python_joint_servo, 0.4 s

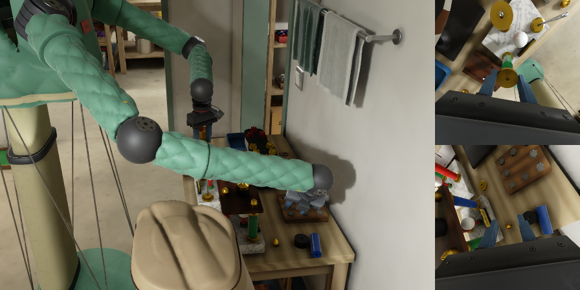R joints 55 49 -70 61 107 -78 -74, 843 -475 148, -14 53 -84, 95 -17 -27, 42. L joints 59 20 -89 111 59 -91 35, 557 -109 207, 0 0 -100, -82 -57 0, 43. Torso joints 946. Base. Camera 548 -1619 980, 4 88 -46, 100 -4 0
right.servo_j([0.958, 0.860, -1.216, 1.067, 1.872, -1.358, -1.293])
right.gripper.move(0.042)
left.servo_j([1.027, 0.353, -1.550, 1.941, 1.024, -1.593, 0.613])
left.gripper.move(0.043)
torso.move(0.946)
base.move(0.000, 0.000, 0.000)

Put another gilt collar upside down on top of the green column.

right.servo_j([0.956, 0.764, -1.217, 0.815, 1.791, -1.197, -1.554])
left.servo_j([1.028, 0.354, -1.549, 1.941, 1.023, -1.591, 0.613])
left.gripper.move(0.033)
